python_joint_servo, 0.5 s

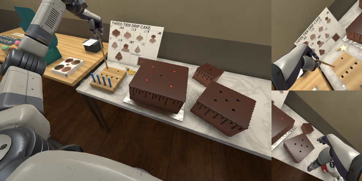R joints 119 68 -77 114 -91 96 -134, 468 -303 348, 0 0 -100, 100 0 0, 96, tips 15 -12 123, 21 106 124, 4 106 125, -13 107 122, -28 104 102. L joints 83 57 -46 68 78 -85 -10, 641 462 267, 3 -1 -100, -96 27 -3, 0, tips 15 -37 124, 16 -58 125, 7 -44 72, -10 -40 64, -21 -39 57. Torso joints 599. Base. Camera 124 29 509, 62 24 -74, 36 -93 0
right.servo_j([2.074, 1.185, -1.346, 1.992, -1.582, 1.677, -2.342])
right.gripper.move(0.096)
right.move_thumb(0.015, -0.012, 0.123)
right.move_index(0.021, 0.106, 0.124)
right.move_middle(0.004, 0.106, 0.125)
right.move_ring(-0.013, 0.107, 0.122)
right.move_little(-0.028, 0.104, 0.102)
left.servo_j([1.452, 0.999, -0.806, 1.187, 1.356, -1.487, -0.178])
left.gripper.move(0.000)
left.move_thumb(0.015, -0.037, 0.124)
left.move_index(0.016, -0.058, 0.125)
left.move_middle(0.007, -0.044, 0.072)
left.move_ring(-0.010, -0.040, 0.064)
left.move_little(-0.021, -0.039, 0.057)
torso.move(0.599)
base.move(0.000, 0.000, 0.000)

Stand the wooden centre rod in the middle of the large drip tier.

right.servo_j([2.074, 1.187, -1.346, 1.992, -1.582, 1.677, -2.342])
left.servo_j([1.685, 0.876, -0.813, 0.993, 1.284, -1.657, -0.229])
left.move_thumb(0.016, -0.044, 0.122)
left.move_index(0.017, -0.052, 0.123)
left.move_middle(0.007, -0.044, 0.067)
left.move_ring(-0.010, -0.040, 0.059)
left.move_little(-0.021, -0.040, 0.054)
